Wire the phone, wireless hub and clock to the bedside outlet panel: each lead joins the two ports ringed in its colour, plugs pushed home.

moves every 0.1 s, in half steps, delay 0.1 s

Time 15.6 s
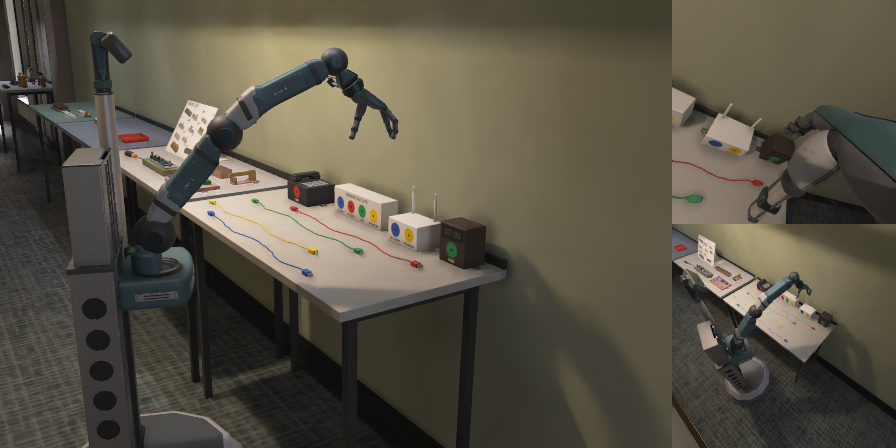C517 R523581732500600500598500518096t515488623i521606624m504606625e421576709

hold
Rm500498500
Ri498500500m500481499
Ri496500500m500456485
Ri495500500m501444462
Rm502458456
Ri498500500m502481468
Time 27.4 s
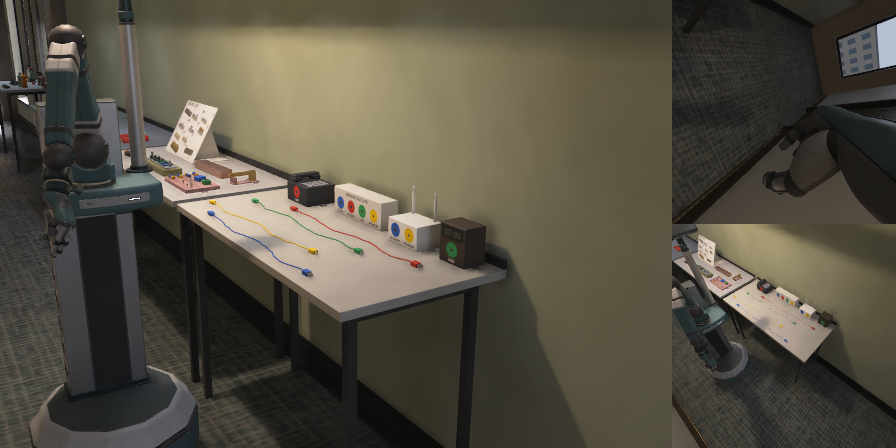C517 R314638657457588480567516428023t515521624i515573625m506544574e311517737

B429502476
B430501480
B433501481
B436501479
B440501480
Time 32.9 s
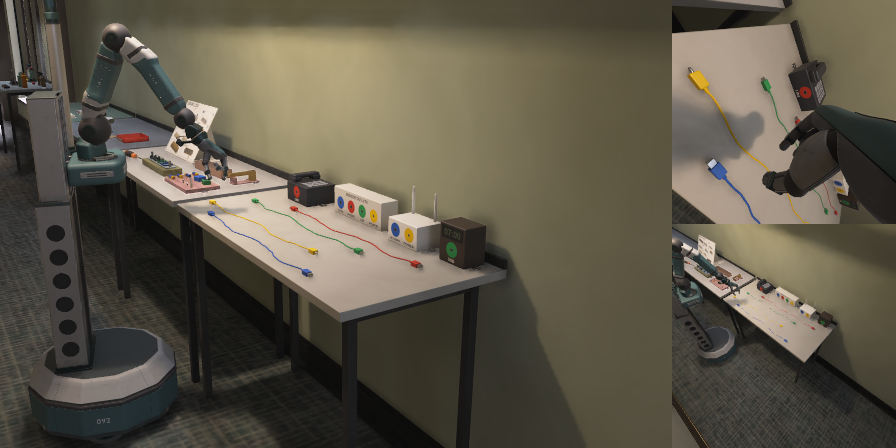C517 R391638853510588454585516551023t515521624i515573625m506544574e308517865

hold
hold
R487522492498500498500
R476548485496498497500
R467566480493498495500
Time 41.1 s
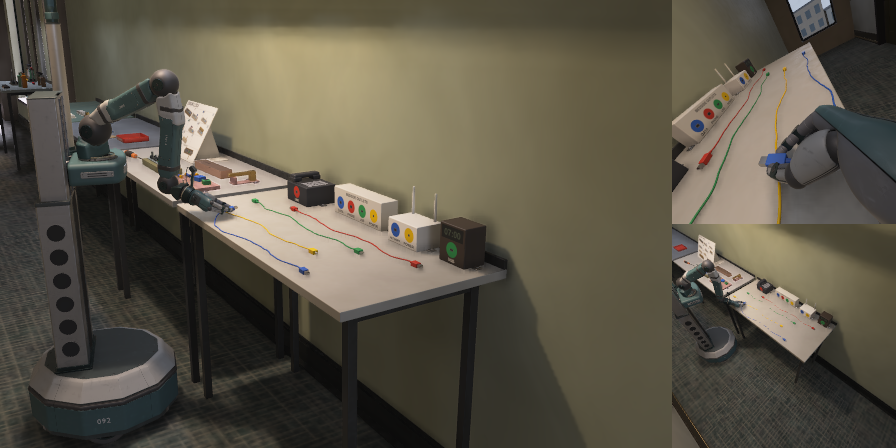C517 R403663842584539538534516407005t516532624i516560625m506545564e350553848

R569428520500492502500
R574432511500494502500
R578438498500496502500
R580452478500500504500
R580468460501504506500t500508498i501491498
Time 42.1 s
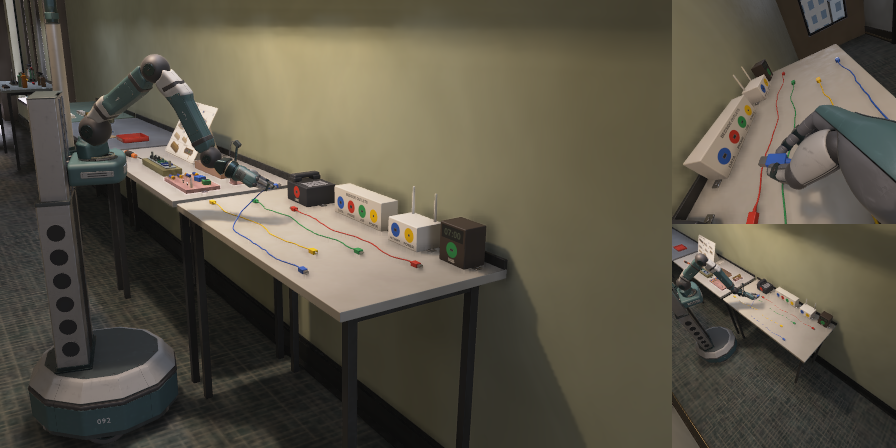C517 R444643832581543540535519408005t515532624i516560625m506545563e344544851

R579556472500500502500
R583554486500498502500
R585546500500496500500
R588536513500494500500
R588528525500492500500
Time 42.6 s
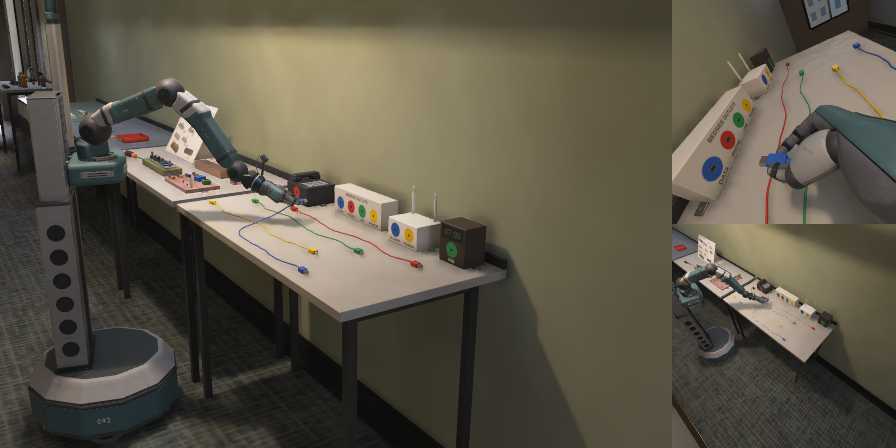C517 R468655827580545541535520409005t515533624i516560625m506545563e356564848

R581518532500492500500
R568512532500494500500
R554508526500494498500
R543504521500496498500
R532502516500496500500t501513496i502486495
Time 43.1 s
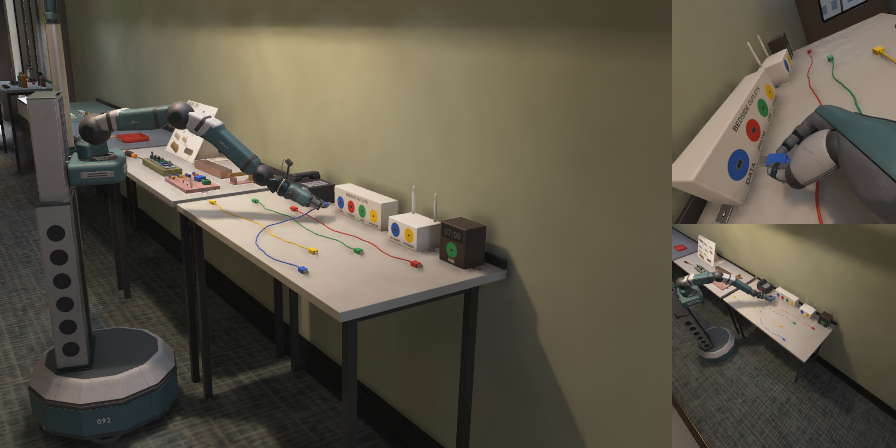C517 R488660835577545545541520411005t515533624i516560625m506545563e363584852

R522502511t501508498i502491497
R511502507t500506499i501493498
hold
Rt501508498
R500500500
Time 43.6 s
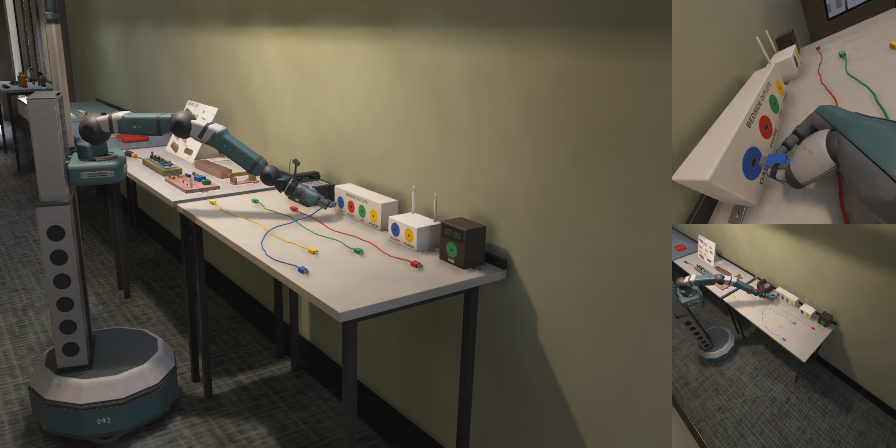C517 R493660838576545547542520412006t515532625i516560625m506545563e364591853

hold
hold
R502500502496498499500
R506500503494496499500
R509500505494496501500
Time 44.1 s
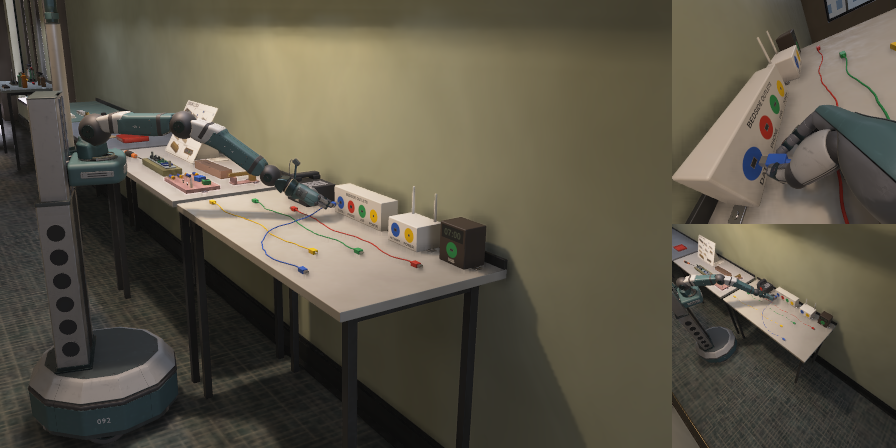C517 R494660838576545547543519412006t515532624i515561625m506545563e364591853

R509498505494496501500
R509498505
R509498505498498498500
R506500503
R504500503
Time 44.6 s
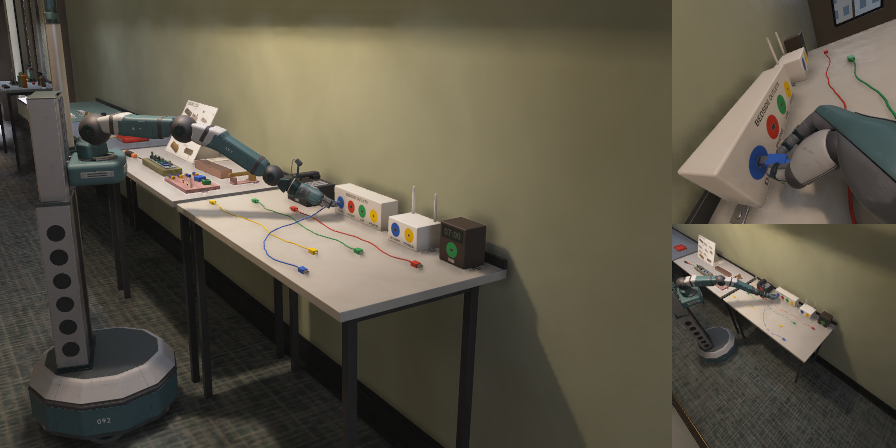C517 R496660840575547547546515412006t515532624i515561625m506545563e364595854

hold
hold
Rt500509497i501491497
Rt501515495i503485495m500500501
R502500504t501516495i503484495
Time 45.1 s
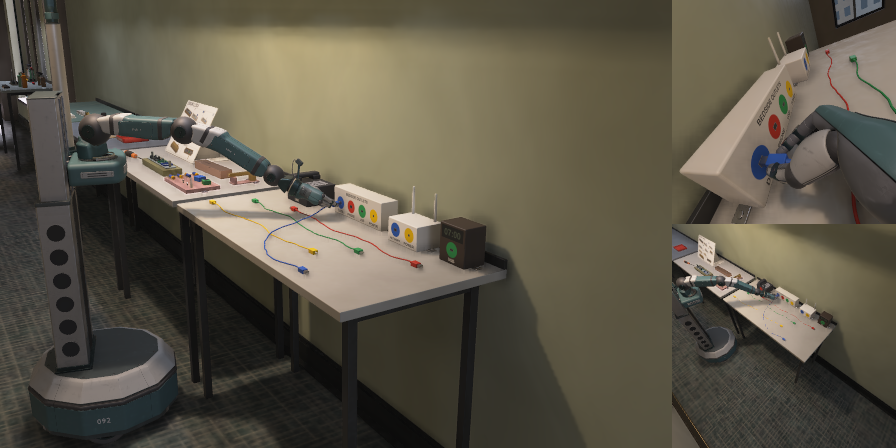C517 R497660840575547547546515412006t515532624i515561625m506545563e364596854

R505498507i503484494
R507498509500498500500t502518494i503482493
R507500509t502521492i503479491m500500499
R507498509t503524490i504476489
R507498511t504527488i505473487
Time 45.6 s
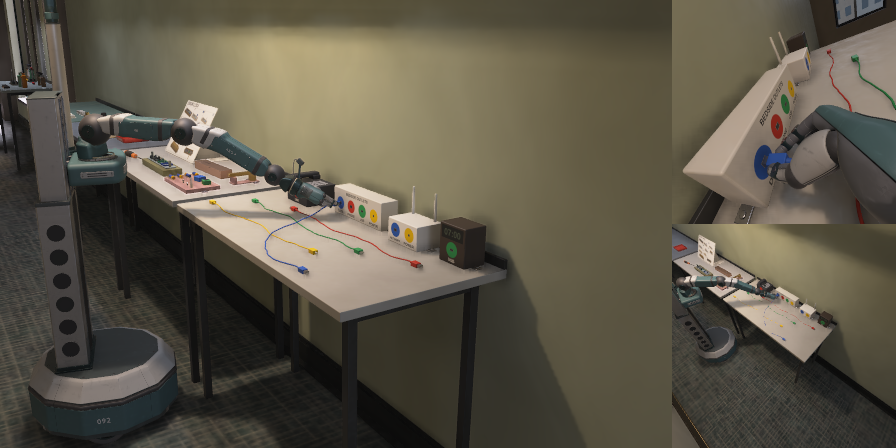C517 R498660841574547547546515413005t515533624i517560625m506545563e364598854

R507498511t505530487i506470485
R510498513500498500500t505533485i507467483
R510498515
R510500517
R510502519t507532485
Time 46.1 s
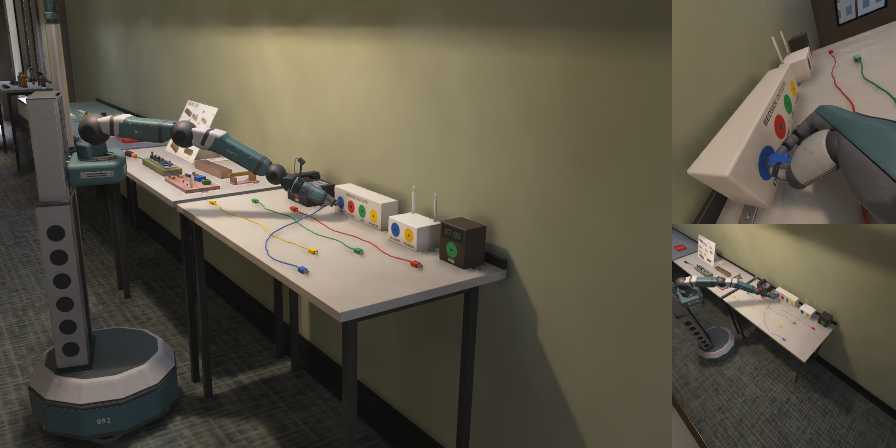C517 R499659841574547548547515413003t513534624i516560625m506545563e364600854

R511500521500498500500
hold
hold
hold
R505500509t505525490i505474489
R504500503500500498500t502509497i502491497
